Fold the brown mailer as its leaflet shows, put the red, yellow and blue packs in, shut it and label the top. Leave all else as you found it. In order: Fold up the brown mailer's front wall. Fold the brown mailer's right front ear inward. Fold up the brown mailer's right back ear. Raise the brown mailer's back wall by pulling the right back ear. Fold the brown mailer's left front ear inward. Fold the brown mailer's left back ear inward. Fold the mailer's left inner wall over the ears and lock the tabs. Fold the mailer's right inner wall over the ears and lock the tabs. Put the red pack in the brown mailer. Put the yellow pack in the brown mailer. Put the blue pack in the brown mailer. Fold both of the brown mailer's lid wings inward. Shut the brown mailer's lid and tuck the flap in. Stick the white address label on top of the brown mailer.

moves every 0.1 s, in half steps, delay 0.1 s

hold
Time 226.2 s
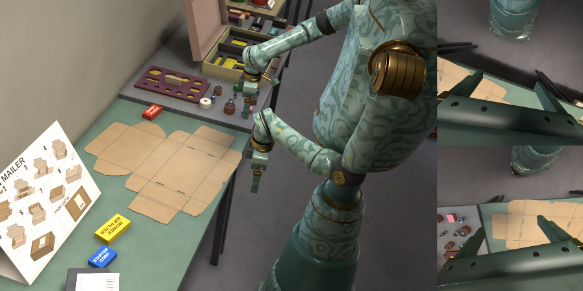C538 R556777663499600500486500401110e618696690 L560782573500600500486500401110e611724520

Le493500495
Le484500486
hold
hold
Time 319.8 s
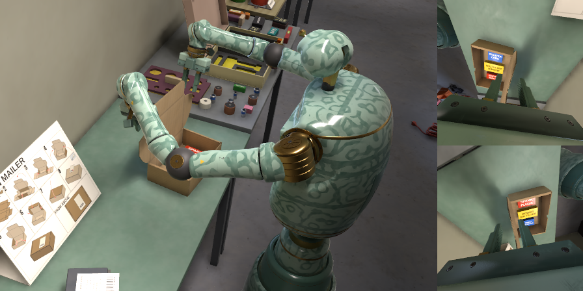C538 R502772679488595472590498456034e579736696 L469772609516595527410503544034e502747541

L500500500500498502500
hold
hold
R499516490500500502500 L503518506
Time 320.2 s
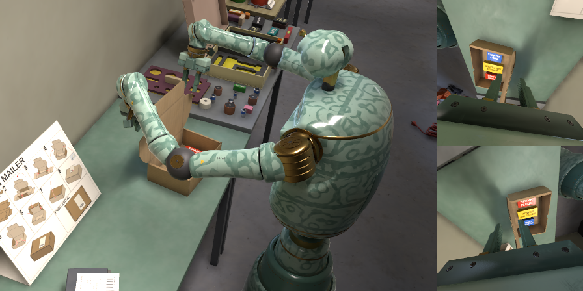C538 R502772679488595471590498456034e579736696 L469772609515595527410502544034e502747541

R498534480 L503536512500500502500
R496546480500500502500 L506546515
R494542485502500502466 L506542513502500504466
R497526490 L505526507
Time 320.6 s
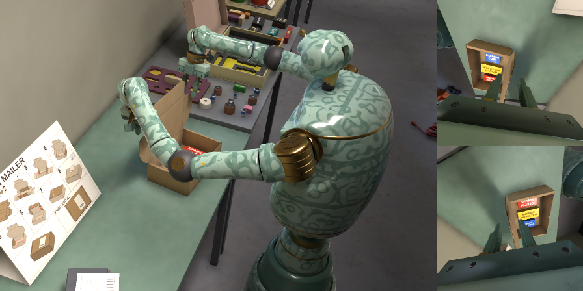C538 R501779676487595472590499456032e579741695 L469779611515595527410501544034e504752543

hold
R502502500
R502502500500506500500 L500500500500494500500
R505502495500532500500 L506500497498468500500
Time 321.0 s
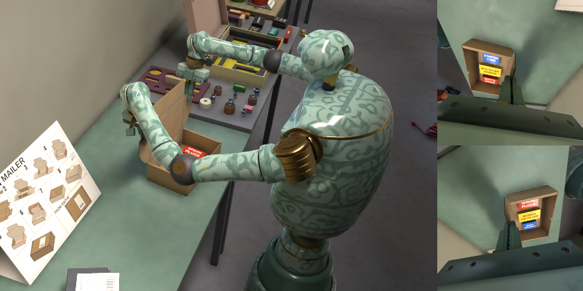C538 R501781675487595472590500456002e579742695 L470781612514595528410500544002e504753542

R511502493500560502500 L514500496498440500500e504524469
R515502488500576502500 L518500496500426502500e506526465
R514502486500578502500 L520500498500422500500e506520469
R512504484500578502500 L518500502500422500500e503512477
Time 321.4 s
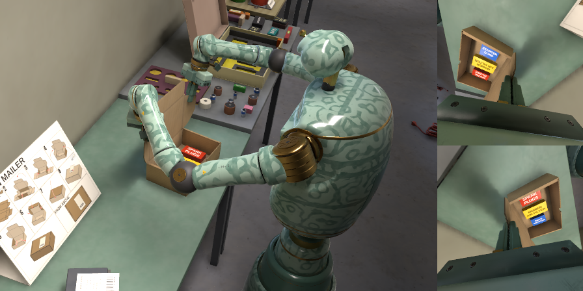C538 R503781673476595481564501423002e586742699 L472781611500595532400499503002e506758535

R510504483500578502500 L521500504500422500500e501506488
R508504481500580502500 L521502504500422500500e500502496
R508504481500578504500 L521502506500422500500e498498504
R506504479501578506500 L521502508502424502500e499494512
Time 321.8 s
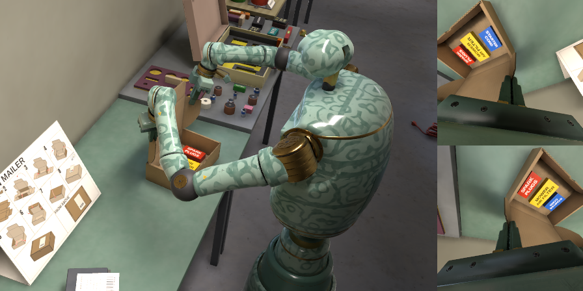C538 R505781670467594497513501401002e588741701 L476781612482594528414499449002e506760533

R506504479501578508500 L519502510504424503500e500492518
R504506479499578510500 L519504510506424503500e501492524
R506508479502570514500 L521506508509428507500e501498524
R520514480509544527500 L530512496515456520500
